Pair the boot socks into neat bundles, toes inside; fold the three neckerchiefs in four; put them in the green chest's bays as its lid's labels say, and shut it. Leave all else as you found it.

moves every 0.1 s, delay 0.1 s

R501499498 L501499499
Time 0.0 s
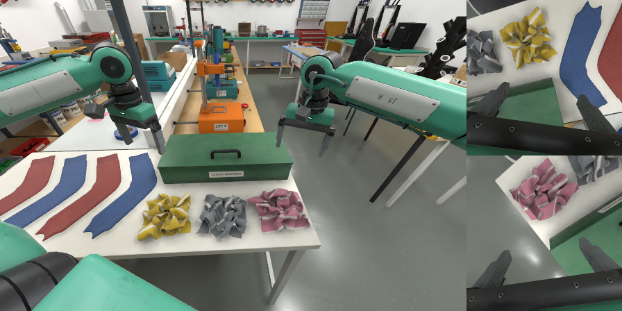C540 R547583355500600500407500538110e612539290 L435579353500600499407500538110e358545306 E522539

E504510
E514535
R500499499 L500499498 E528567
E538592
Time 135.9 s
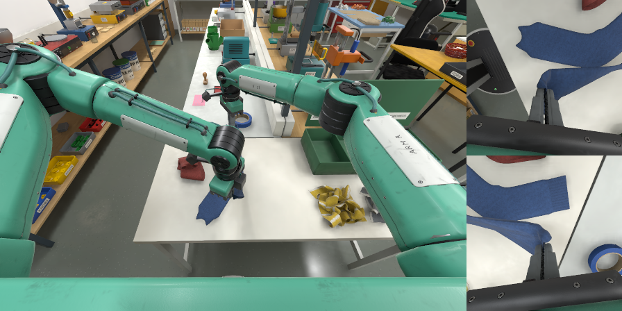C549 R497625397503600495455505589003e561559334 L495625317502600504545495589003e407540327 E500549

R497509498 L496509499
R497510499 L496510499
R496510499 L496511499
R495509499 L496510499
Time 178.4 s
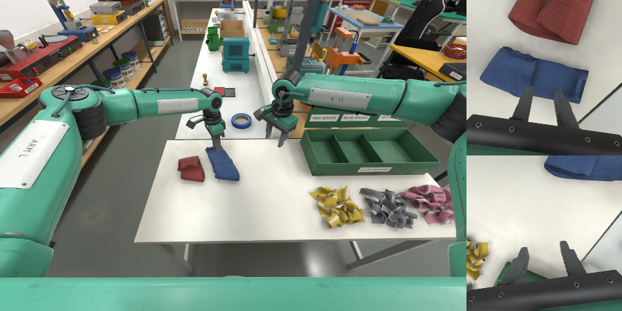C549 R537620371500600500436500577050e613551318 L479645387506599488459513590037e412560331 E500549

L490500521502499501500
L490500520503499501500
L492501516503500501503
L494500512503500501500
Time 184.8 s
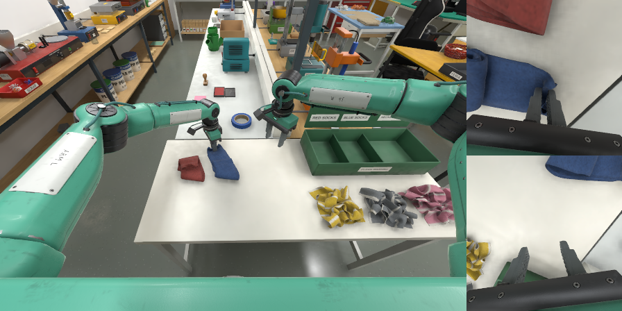C549 R537620371500600500436500577050e613551319 L475661397503600494457507590009e420570332 E500549

L501503495
hold
L499502497
hold
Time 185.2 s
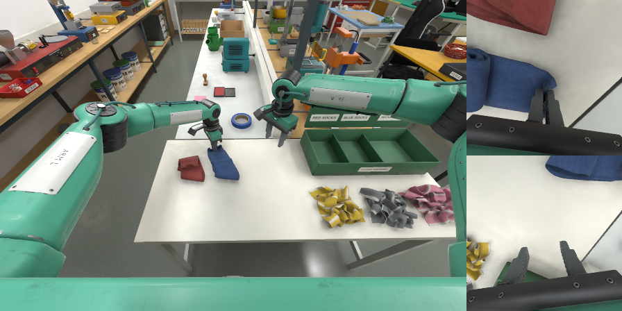C549 R537620371500600500436500577050e613551319 L475661397502600494456506590005e420570332 E500549

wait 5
L499503497
hold
hold
L499502498
hold
hold
hold
hold
L499503498
hold
hold
L499502498
hold
hold
hold
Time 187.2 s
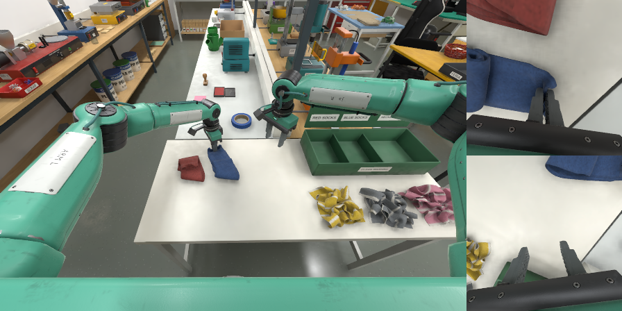C549 R537620371500600500436500577050e613551319 L475661396502600494456507590005e420570331 E500549

hold
L499503498
hold
L499502498
hold
hold
hold
hold
hold
hold
hold
L499503498
hold
L499502498
hold
hold
hold
hold
hold
hold
L499503498
hold
L499502498
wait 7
L499503498
hold
hold
L499498498501500500500
L499496497502500501500
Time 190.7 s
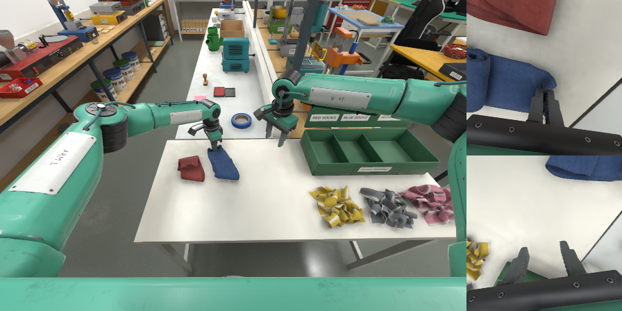C549 R537620371500600500436500577050e613551319 L475661396502600494456506590005e419570331 E500549

L499491496503501501500
L500486495503501501500
L501483495503500501500
L502482494503500501500
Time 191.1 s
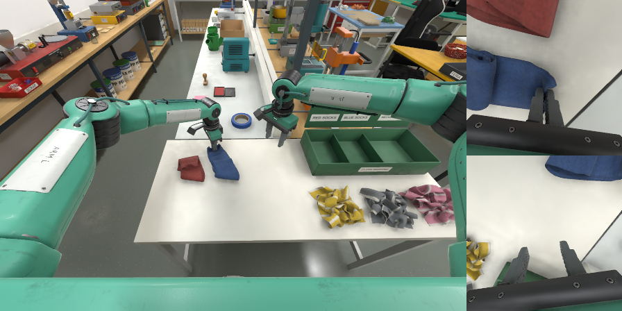C549 R537620370500600500436500577050e613550318 L475656395501600499457501590004e416565331 E500549

L502483493504500502500
L503483491506501503500
L504482488507501503500e496481500
L505482485507501503500e498480500
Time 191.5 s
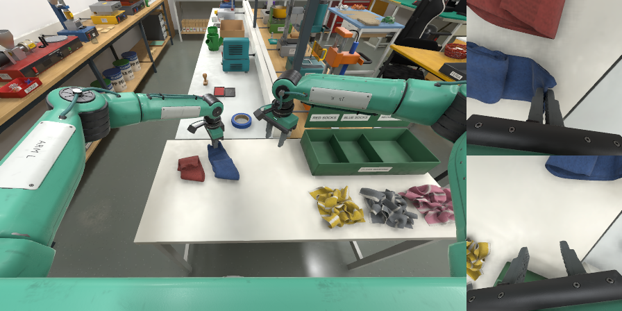C549 R537620370500600500436500577050e613551318 L477649391497600507458492590004e413558330 E500549

L506485484507501503500e498483499
L506489483507500504500e500485499
L506491483507500504500
L507494483508501504500
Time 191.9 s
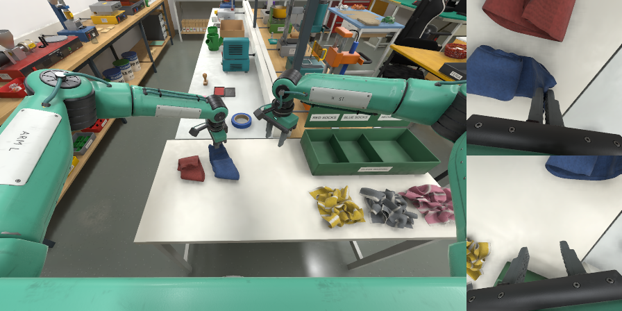C549 R537620371500600500436500577050e613551318 L480644385492598518459481589004e412550330 E500549

L507496482508501504500
L507496482508501503500
L507497481508501503500
L507498482509501504500
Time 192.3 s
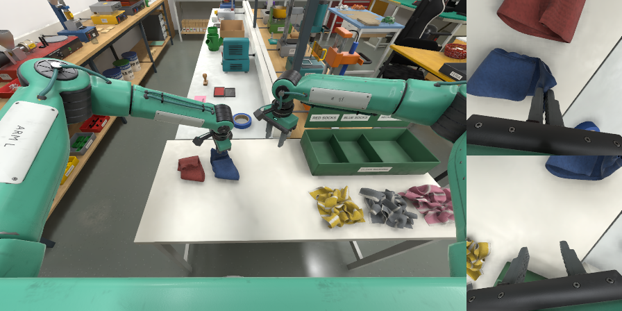C549 R537620371500600500436500577050e613551318 L483642378487595530462468587004e413546330 E500549

L507500483509500504500
L507503482508500504500e514495502
L507507482508501504500
L506509484509501504500
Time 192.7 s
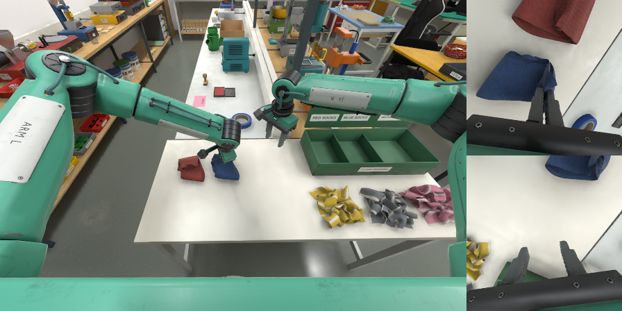C549 R537620371500600500436500577050e613550319 L487643370482589542465455582004e419543331 E500549

L506510485509501503500
L505510486508501503500
L504510488506500503500
L503510489505500502500
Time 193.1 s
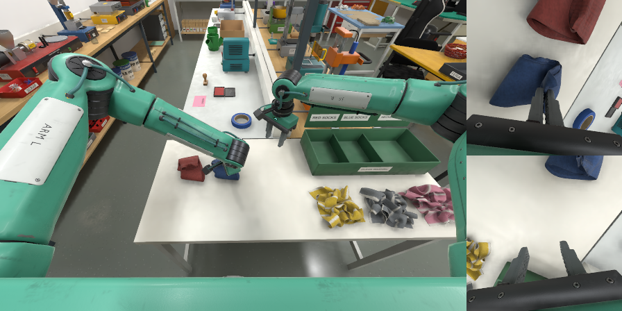C549 R537620371500600500436500577050e613550319 L489648365479583551469445577004e424545332 E500549

L503510490505500502500
L503509491504500502500
L502507493504500502500
L501505495504500501500e506512501
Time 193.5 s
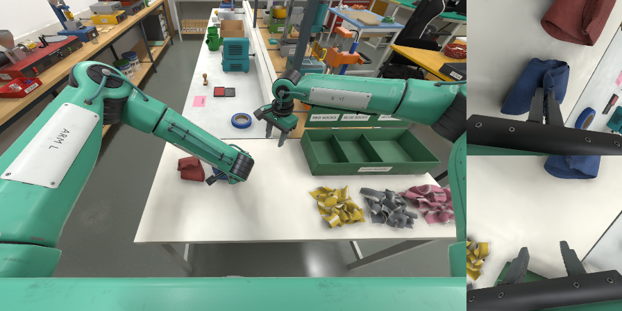C549 R537620371500600500436500577050e613550319 L491652361476578557470438573004e431550333 E500549

L500502498503500501500e501510501
L499500499
hold
hold
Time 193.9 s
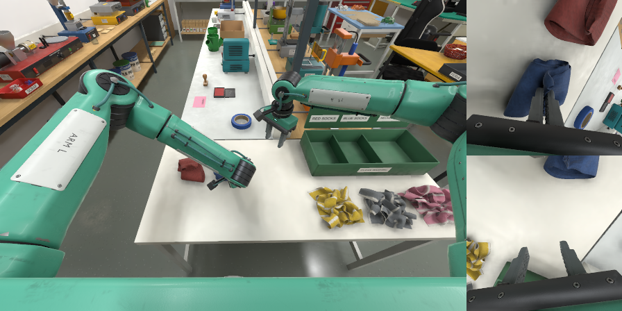C549 R537621371500600500436500577050e613551319 L491654361475577559471436571004e431553333 E500549

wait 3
L499500499
hold
hold
L499499499
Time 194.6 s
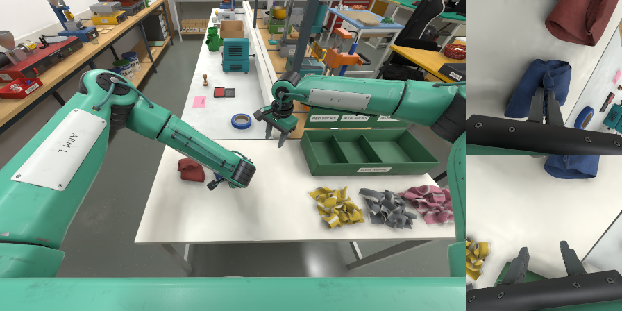C549 R537621371500600500436500577050e613551319 L491654361475577559471436571004e431553333 E500549

hold
L499499499500500500505
hold
L500499498500500500510
L500499496
L501499495
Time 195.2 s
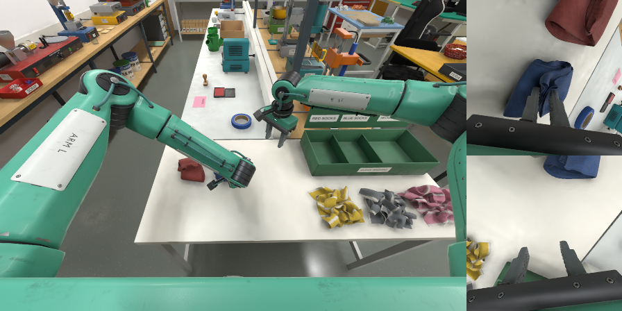C549 R537621371500600500436500577050e613551319 L491654361475577559471436571016e431553333 E500549

L501500495
L502500494
L503500492
L503501491501500499503
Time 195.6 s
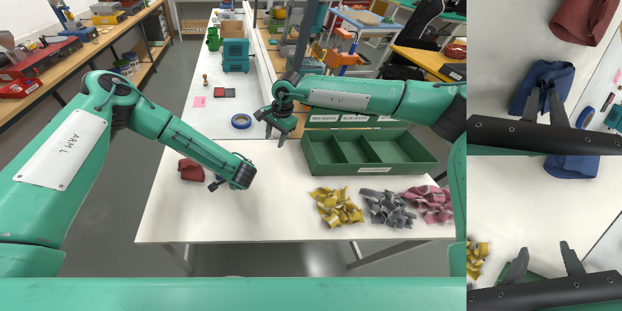C549 R537621371500600500436500577050e613551319 L492654359475577559471436571016e432554333 E500549

L503501490
L503501490500500500500
L503500491
L503498492499500500504
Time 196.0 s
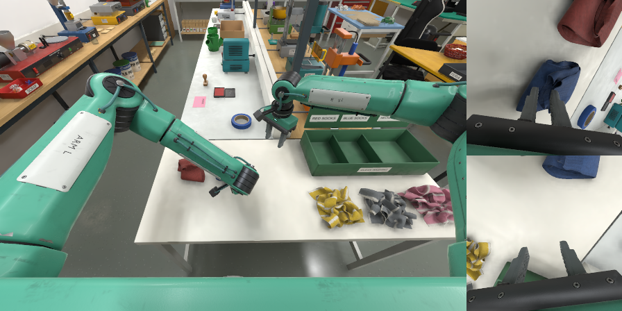C549 R537621371500600500436500577050e613551319 L493655355476577559471436571019e434555333 E500549

L503496493497500499500
L503493493496500498503
L502489493496500498500
L502486492496500498504e496490499
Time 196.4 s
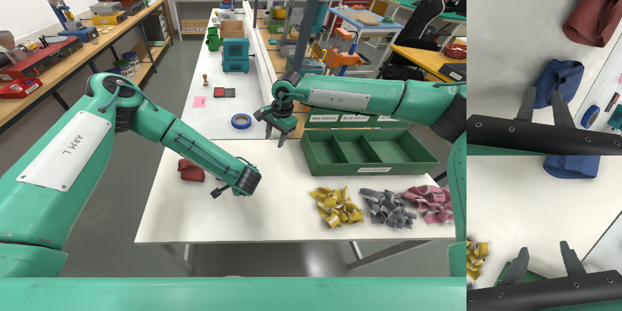C549 R537621371500600500436500577050e613551319 L495653352477580556470439574026e432554333 E500549

L502485492496500498500e494488499
L499483493495500498500e490487498
L495482492493500497500e481488498
L490480492492500497505e475488497
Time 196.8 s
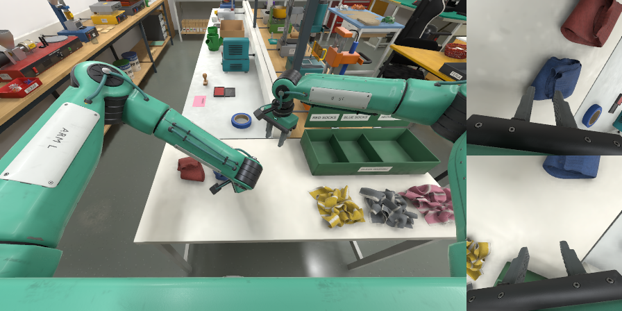C549 R537620371500600500436500577050e613550319 L495645349480584550468446578030e428546333 E500549

L485478492491500497500e470486495
L481477491491500496500e466484492
L478477491492500496500e463486491
L476478491492500497505e462486489
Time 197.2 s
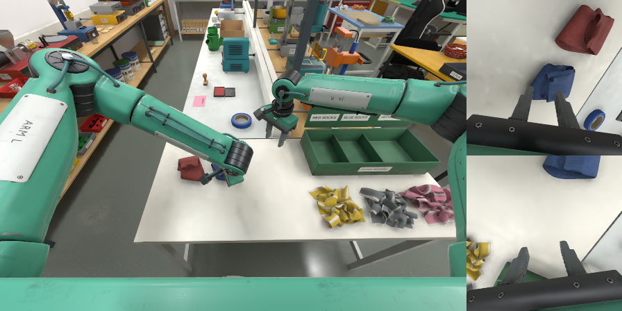C549 R537620371500600500436500577050e613550318 L489636346485591539465458584035e413540329 E500549

L476482490491500497500
L475484490492500497500
L472486489494500498500
L469489488496500498500
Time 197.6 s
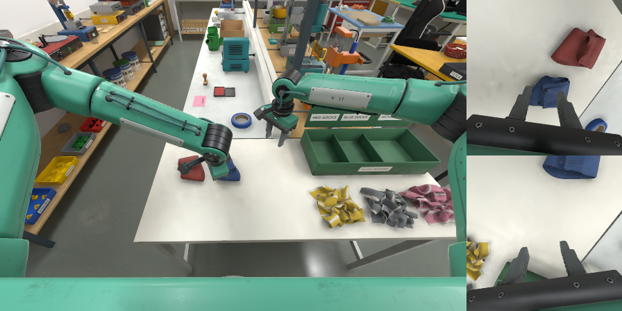C549 R537620371500600500436500577050e613550319 L480629343489595529464469588040e402537325 E500549

L465489487496500498500
L461489485496499499500e458493476
L458490484496499499500
L456491483496500499500
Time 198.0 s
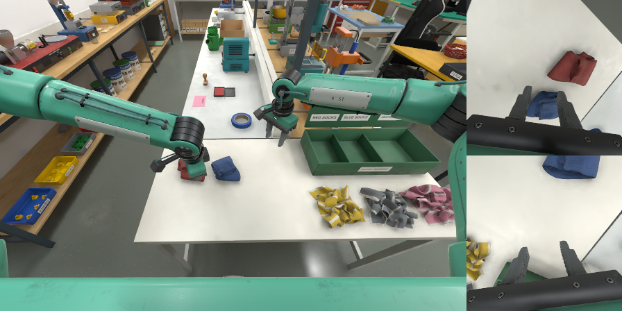C549 R537620371500600500436500577050e613550319 L463624337491597522463476590040e380534313 E500549

L454491483496500499500
L453491483496500499500e456502458
L453491482496500499500e458504454
L454492482496500499500e460508451
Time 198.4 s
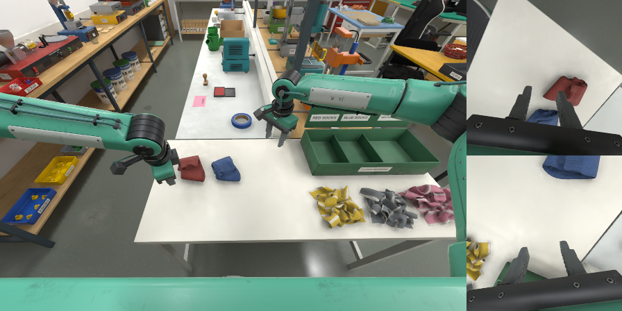C549 R537620371500600500436500577050e613551319 L443621330494598516462483591040e359535294 E500549

L454493482496500499500e464512449
L456493484496500499500e468513449
L459493485496500499500
L463494486496500499500
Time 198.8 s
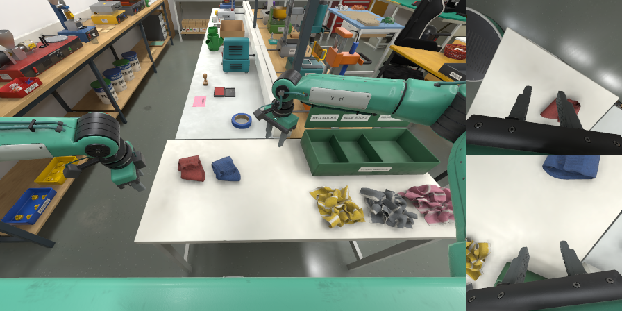C549 R537620371500600500436500577050e614551319 L425618323496599511462488592040e347540276 E500549

L466495486496500499500
L471495488497500499500
L476496490496500499500
L482497492496500499500
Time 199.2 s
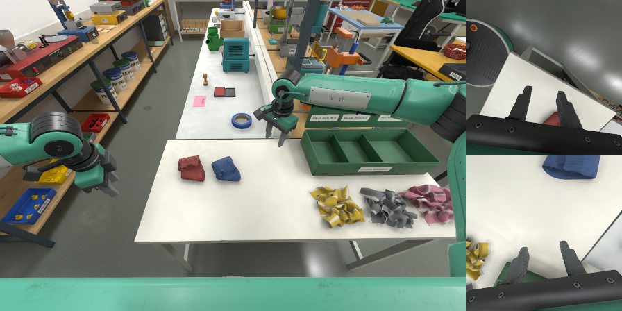C549 R537620371500600500436500577050e614551319 L409616317499600505462495592040e339549254 E500549

L489497494496500499500
L495498496
L499499498499500500500
L500499499
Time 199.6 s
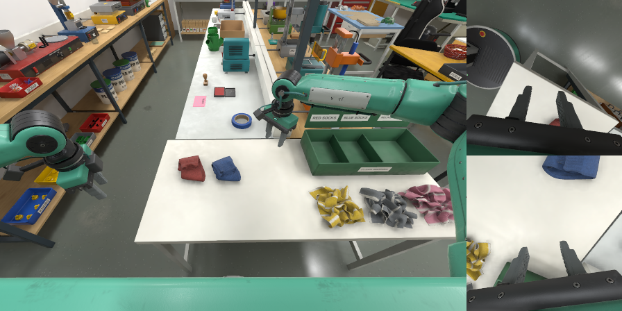C549 R537620371500600500436500577050e613551319 L404615316500600500462500593040e338551250 E500549

hold
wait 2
L502499499
L503499499
hold
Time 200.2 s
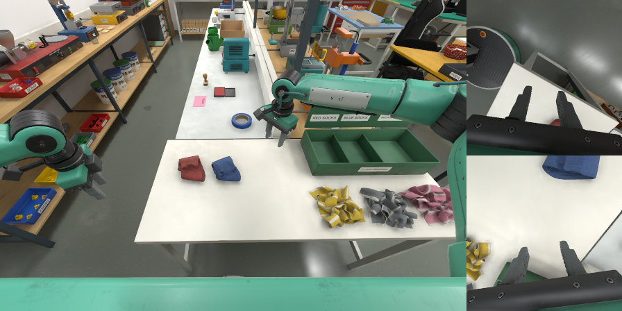C549 R537620371500600500436500577050e613551319 L404615316500600500462500593040e338551251 E500549

hold
hold
R499499499500493500505
R497500499500486500511
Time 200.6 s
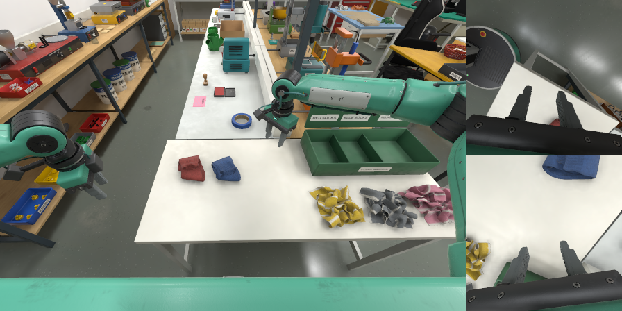C549 R537620371500600500433500574052e613551319 L404615316500600500462500593040e338551251 E500549

R493501498500484500500
R490501497500484500505
R487502497501485500500
R484502497501485500506
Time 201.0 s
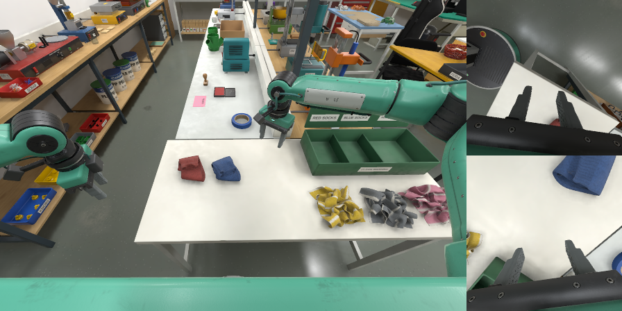C549 R532621370500600500417500556066e610552321 L404615316500600500462500593040e338551251 E500549

R482503496500485500500
R481504496500484500505
R479504496500484500500
R477504496500485500506
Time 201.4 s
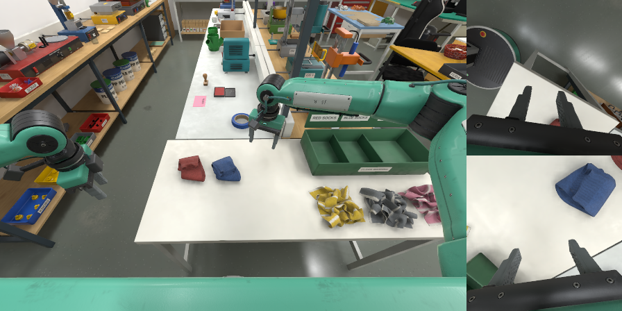C549 R524623369500600500406500535077e604553324 L404615316500600500462500593040e338551251 E500549

R476505496500485500500
R477506496500484500505
R478506496500485501500
R478506496500485501506
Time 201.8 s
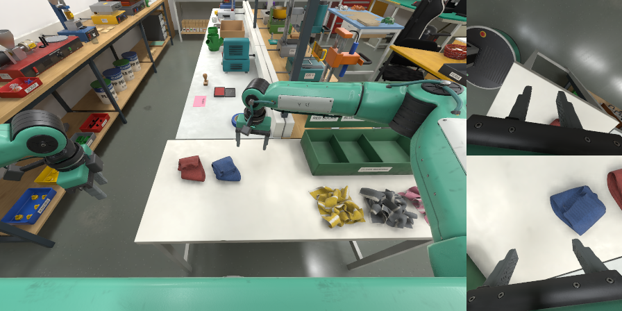C549 R515625368501600500401501515088e598554327 L404615316500600500462500593040e338551251 E500549

R479506496500484500500e480503507
R480507496501484500506e481501506
R482507497501485500500 L501499499
R484507497500486500500
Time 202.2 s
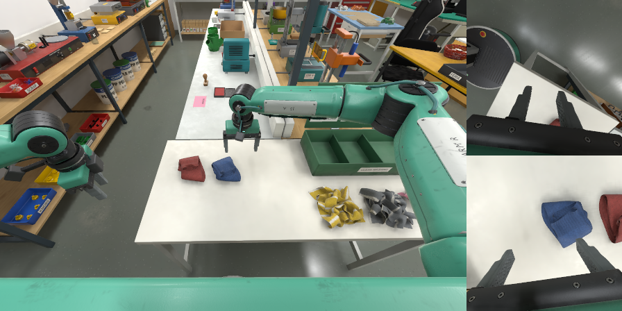C549 R504629367500600500401500489100e588556330 L405615316500600500462500593040e338551251 E500549

R486508497500489500500
R486512497500492501504
R486515498500494501500
R486517498500495500500
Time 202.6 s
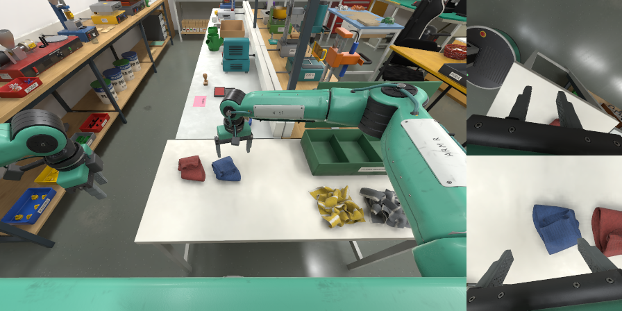C549 R497634366500600500403500476104e582559332 L405615316500600500462500593040e338551251 E500549

R486518497500495500500
R487518497501495500503
R490517498501495500500
R491515498500495500500
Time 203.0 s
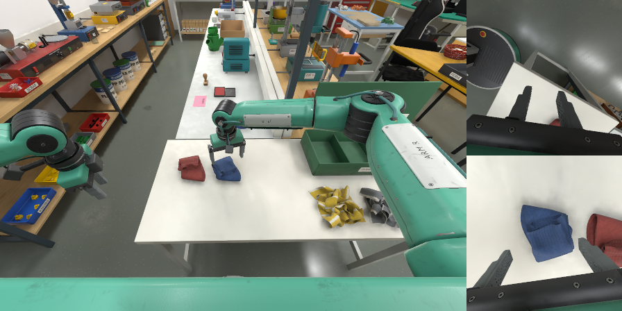C549 R492642365500600500405500469107e578563333 L405615316500600500462500593040e338551251 E500549

R494511498500494500500
R496507498500495501500
R499503499500497501500
hold
